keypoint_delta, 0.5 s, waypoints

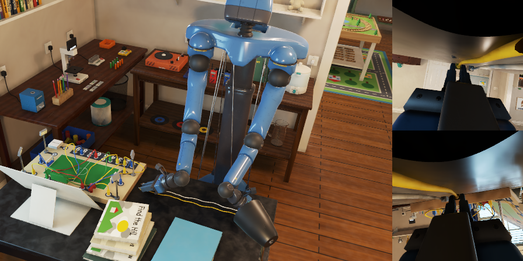R -158 1288 1414, -81 53 23, -27 0 -96, 12. L 412 1288 1247, 81 53 -25, 29 0 96, 12. Base. Camera 1306, 4 55 84, 100 -8 0

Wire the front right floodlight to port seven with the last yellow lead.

R522396571533555445533541474 L528394571442556472458542496 B500500500
